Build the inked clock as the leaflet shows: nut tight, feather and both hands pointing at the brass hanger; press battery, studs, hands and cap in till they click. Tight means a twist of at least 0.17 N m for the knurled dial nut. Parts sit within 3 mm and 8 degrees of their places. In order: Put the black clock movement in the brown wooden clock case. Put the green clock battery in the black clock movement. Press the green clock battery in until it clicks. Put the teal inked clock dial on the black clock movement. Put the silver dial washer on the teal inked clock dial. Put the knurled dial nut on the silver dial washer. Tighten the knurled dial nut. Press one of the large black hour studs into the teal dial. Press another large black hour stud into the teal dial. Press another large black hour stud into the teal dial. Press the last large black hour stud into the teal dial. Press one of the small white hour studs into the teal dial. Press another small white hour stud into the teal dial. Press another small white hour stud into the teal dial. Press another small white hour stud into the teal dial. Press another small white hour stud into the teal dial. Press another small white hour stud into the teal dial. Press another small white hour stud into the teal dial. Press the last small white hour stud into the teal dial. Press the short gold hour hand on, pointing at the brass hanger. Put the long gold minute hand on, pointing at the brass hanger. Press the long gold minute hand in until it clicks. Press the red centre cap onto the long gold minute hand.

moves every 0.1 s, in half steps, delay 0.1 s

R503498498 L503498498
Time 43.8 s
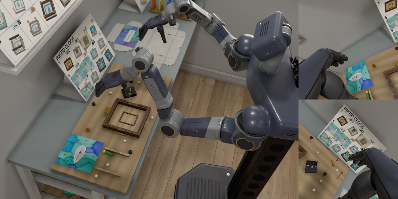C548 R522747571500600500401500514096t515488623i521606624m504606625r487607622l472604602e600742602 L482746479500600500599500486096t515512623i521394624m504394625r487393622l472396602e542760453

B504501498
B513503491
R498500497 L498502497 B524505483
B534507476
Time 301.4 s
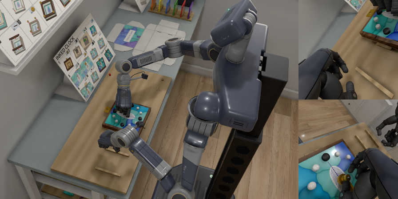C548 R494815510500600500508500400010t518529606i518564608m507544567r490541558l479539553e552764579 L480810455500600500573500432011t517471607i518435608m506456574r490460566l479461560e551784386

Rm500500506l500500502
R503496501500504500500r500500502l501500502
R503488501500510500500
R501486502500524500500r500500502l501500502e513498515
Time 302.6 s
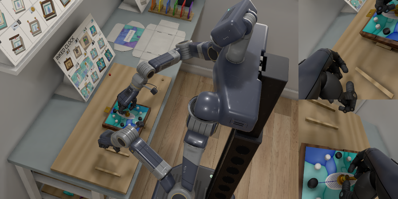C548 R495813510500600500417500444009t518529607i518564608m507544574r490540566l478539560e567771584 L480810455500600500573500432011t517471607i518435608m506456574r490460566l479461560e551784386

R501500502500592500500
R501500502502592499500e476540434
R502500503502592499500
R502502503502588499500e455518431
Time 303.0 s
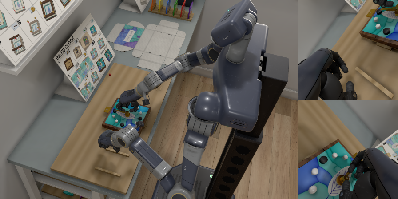C548 R495812511500600499401500510009t518529607i518564608m507544574r490540566l478539560e567782572 L480810455500600500574500432011t517471607i518435608m506456574r490460566l479461560e551784386

R504502502502578499500
R506500501503564498500
R506500501502546499500
R504500502502530499500
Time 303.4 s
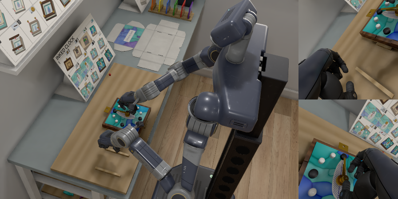C548 R495812511500600500420500560009t518529607i518564608m507544574r490540566l478539560e558785559 L480810455500600500573500432011t517471607i518435608m506456574r490460566l479461560e551784386

hold
R503500501
R503500501500500500500
hold
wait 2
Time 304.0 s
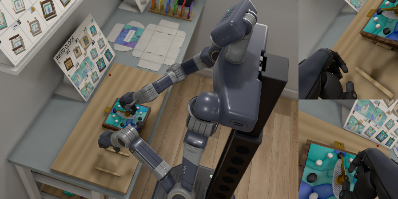C548 R495813511500600500426500568009t518529607i518564608m507544574r490540566l478539560e556785555 L480810455500600500573500432011t517471607i518435608m506456574r490460566l479461560e551784386

hold
R502500503
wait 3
Rt499505500i500495500
hold
Rt500504500i500495500
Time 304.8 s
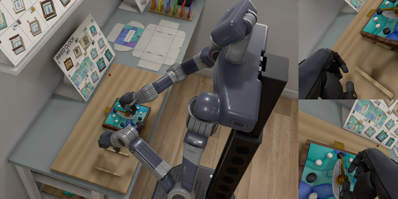C548 R495813511500600500426500567008t518530607i518563608m507544574r490540566l478539560e556785555 L480810455500600500573500432011t517471607i518435608m506456574r490460566l479461560e551784386

Rt500502500
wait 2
Rt501501498i501496498r500500499l501500499
Rt500501500i500499500r499500500l501500500
R503500501t500501499i500498499r500500499
R503504501t500501501i500502501r500500501
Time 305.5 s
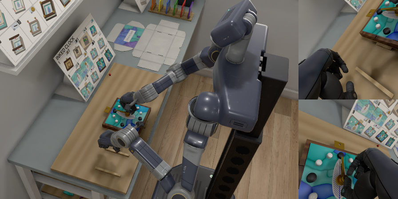C548 R495813511500600500426500567000t518536606i519556607m507544574r490540566l479539559e556785555 L480810455500600500573500432011t517471607i518435608m506456574r490460566l479461560e551784386

R503506501
R501506502
R501504502
R503506501t500499500
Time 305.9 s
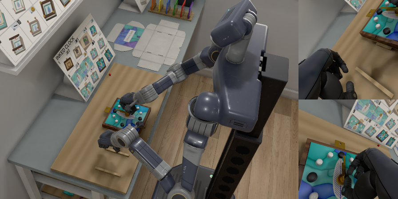C548 R495814511500600500426500567000t518537606i519558608m507544574r490540566l479539560e557786555 L480810455500600500573500432011t517471607i518435608m506456574r490460566l479461560e551784386

R501508502
R501506502
Rt500499502
hold
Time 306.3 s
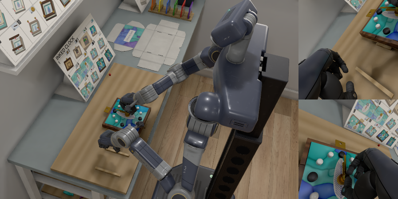C548 R495814511500600500426500567000t517537605i519558608m507544574r490540566l479539560e557786555 L480810455500600500573500432011t517471607i518435608m506456574r490460566l479461560e551784386

Rt500498503
R501506502e498496504
R501510502
R501514502t501498503
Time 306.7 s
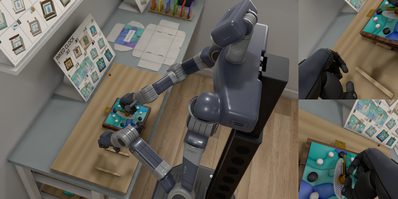C548 R495814511500600500426500567000t517537605i519558608m507544574r490540566l479539560e557785556 L480810455500600500573500432011t517471607i518435608m506456574r490460566l479461560e551784386

R502516503t501497503
R502518503t501500501i500497499r500500499l500501499
R501520502t501502500i500496498m500500497r500500497l500500498
R501520502t501503501i501495498l500500497
